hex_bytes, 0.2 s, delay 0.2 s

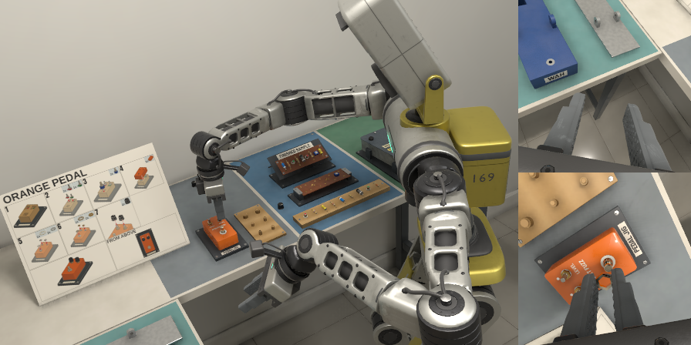R -224 872 1207, 0 100 0, 14 0 -99, 15. L -135 820 830, -72 68 14, 19 0 98, 39. Base. Camera 982, -7 53 84, 99 14 0

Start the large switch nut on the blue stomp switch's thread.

7FB803822800800800E7D800800800800800800A47800800800
